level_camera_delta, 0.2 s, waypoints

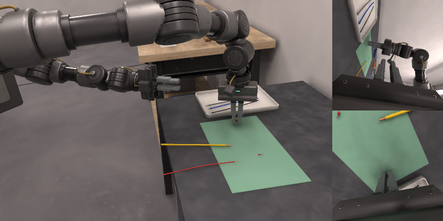R 183 470 814, 0 100 0, -97 0 24, 6. L 1 370 889, 92 0 -38, 0 -100 0, 14. Camera 494, -4 46 89, 100 8 0

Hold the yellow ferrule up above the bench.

R493479507500528503494 L500500500500500500500
